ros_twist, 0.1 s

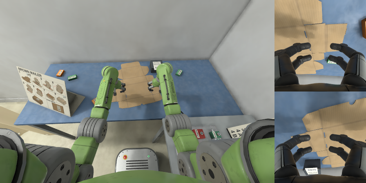R 582 -167 97, 17 4 -99, -1 100 3, 46, tips 18 -31 131, 18 31 131, -18 31 131, -18 -31 131. L 577 142 95, 20 1 -98, -9 100 -1, 46, tips 18 31 131, 18 -31 131, -18 -31 131, -18 31 131. Base. Head -2 56. Camera 105 -2 778, 56 -2 -83, -3 -100 0

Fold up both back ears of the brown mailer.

right_twist: {linear: {x: 0.210, y: -0.007, z: -0.048}, angular: {x: 0.11, y: -0.58, z: -0.01}}
right_gripper: {position: 0.046}
right_thumb: {thumb_x: 0.000, thumb_y: 0.000, thumb_z: 0.000}
right_index: {index_x: 0.000, index_y: 0.000, index_z: 0.000}
right_middle: {middle_x: 0.000, middle_y: 0.000, middle_z: 0.000}
right_ring: {ring_x: 0.000, ring_y: 0.000, ring_z: 0.000}
left_twist: {linear: {x: 0.174, y: 0.030, z: -0.062}, angular: {x: 0.01, y: -0.58, z: 0.27}}
left_gripper: {position: 0.046}
left_thumb: {thumb_x: 0.000, thumb_y: 0.000, thumb_z: 0.000}
left_index: {index_x: 0.000, index_y: 0.000, index_z: 0.000}
left_middle: {middle_x: 0.000, middle_y: 0.000, middle_z: 0.000}
left_ring: {ring_x: 0.000, ring_y: 0.000, ring_z: 0.000}
cmd_vel: {linear: {x: 0.000, y: 0.000}, angular: {z: 0.00}}
head: {pan: 0.00, tilt: 0.00}
